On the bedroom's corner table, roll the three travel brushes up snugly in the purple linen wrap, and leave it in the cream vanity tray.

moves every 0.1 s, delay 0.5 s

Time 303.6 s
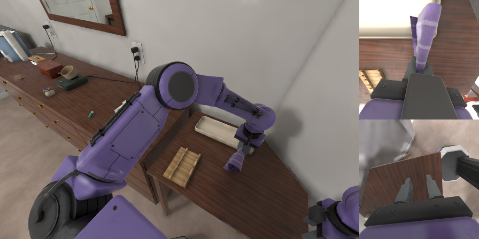C544 R600633269500600500445500417038e627557193 L572635341506600505579498438019e499539318

L493500527503462487500
L494500529504463485500
L495500530504464484500
L496499531505465483500
L496499531505465482500
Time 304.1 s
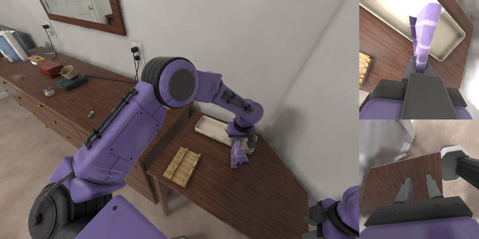C544 R600633269500600500445500417038e627557193 L568635352510599512599490496019e499535315

L495499531505465482500
L495499529505467484500
L497499520504478489500
hold
hold
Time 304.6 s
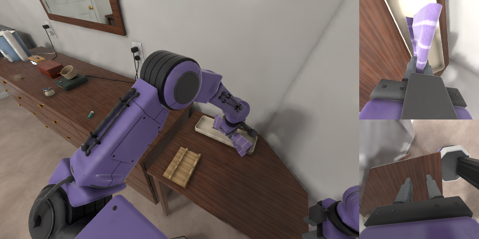C544 R600633269500600500445500417038e627557193 L565635365522594526581468549019e500532311

L499501500
L499501500500500500500
hold
hold
hold
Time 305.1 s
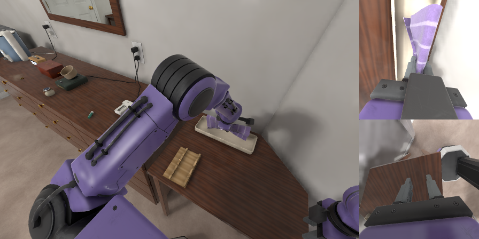C544 R600633269500600500445500417038e627557193 L564634376527587542546450573019e505533306

hold
L502508502
L504515505
L506523509
L507526511
L506525510
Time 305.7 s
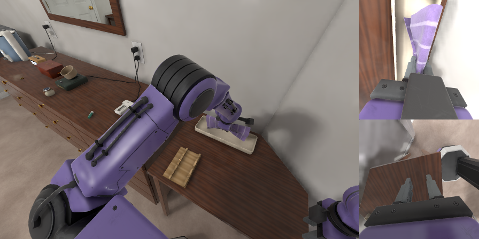C544 R600633269500600500445500417038e627557193 L564634376527587542546450573019e506533306

L505521508
L504517506
L503514505
L502510504500499500500
hold
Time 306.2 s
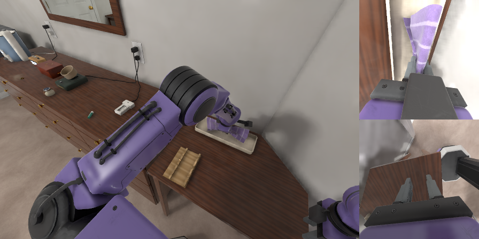C544 R600633269500600500445500417038e627557193 L566642379526587542546451574019e508539309

hold
hold
hold
hold
L500501500500500500507
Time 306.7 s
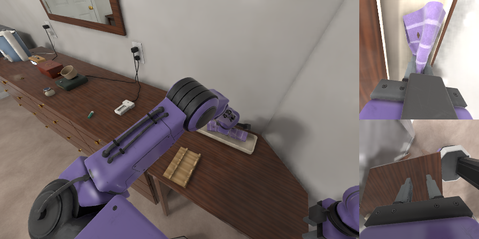C544 R600633269500600500445500417038e627557193 L567648382526587542546450574019e510546312

hold
L500501499500500500511
L499499498
L498496497500500500506
L497494495
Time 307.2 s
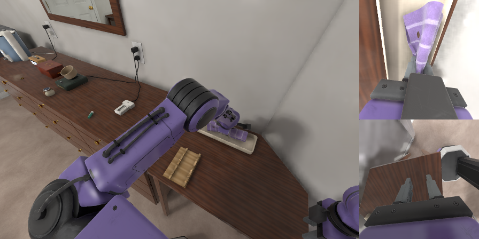C544 R600633269500600500445500417038e627557193 L567648382526587542545450574019e510547311

L496493494500500500506
L494491491
L493488490
L492479487
L490469484
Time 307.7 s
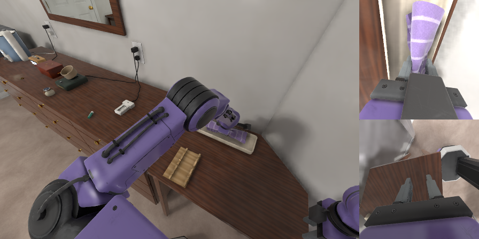C544 R600633269500600500445500417038e627557193 L567647381526587542545450574037e510546311

L488460480e483460481
L485456476e479457477
L483453472e475456473
L482453471
L484460474
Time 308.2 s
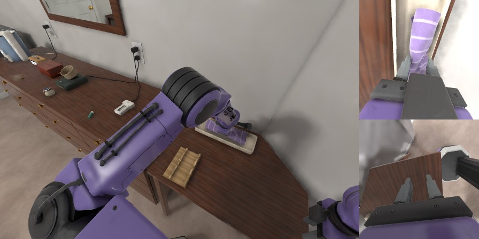C544 R600633269500600500445500417038e627557193 L564641376526587542545450574043e509539307

L488470480
L493484488
hold
hold
L500501501
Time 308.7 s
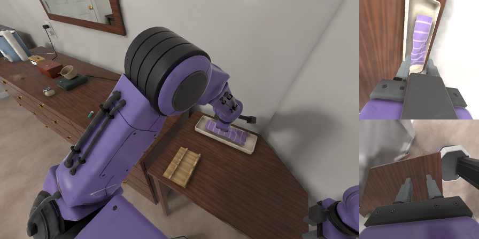C544 R600633269500600500445500417038e627557193 L557620365527586543545450574043e500521297

hold
hold
hold
L500501500
hold
